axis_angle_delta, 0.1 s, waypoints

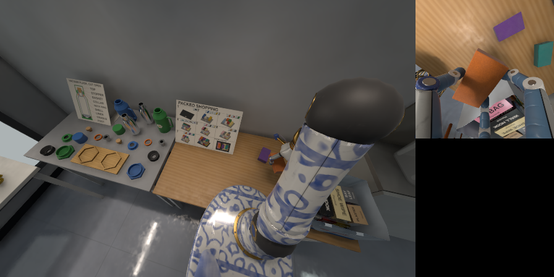R 385 -109 213, 0 -1 -100, 30 -95 1, 66, tips 0 -48 147, 33 19 147, -32 19 147. Base. Camera 9 169 848, 55 14 -82, 26 -97 0

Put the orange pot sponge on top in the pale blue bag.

position: -1.9 -4.6 2.0; rotation: 0.00 0.05 -1.00 4.9; gripper: 6.4; thumb: 0.0 0.1 0.0; index: 0.0 0.0 0.0; middle: 0.1 -0.1 -0.1
base: 0.0 0.0 0.0
